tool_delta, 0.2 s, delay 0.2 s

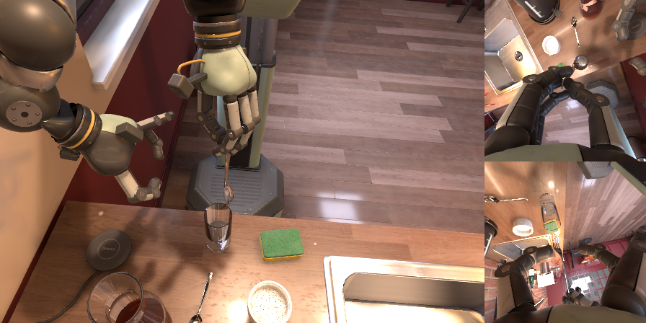R -118 439 320, 52 83 20, -5 -20 98, 36, tips 0 -27 129, 23 103 129, 0 26 131, -23 103 129. L -3 357 317, 10 94 -34, -81 27 52, 0, tips 0 6 144, 23 2 143, 0 -10 147, -23 2 143. Camera 1619, 5 78 62, 100 -6 0

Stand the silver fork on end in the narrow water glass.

R500500500t500500501i500500500m500500500r500500500 L505521538500500500500t500491496i500500500m500516493r500500500
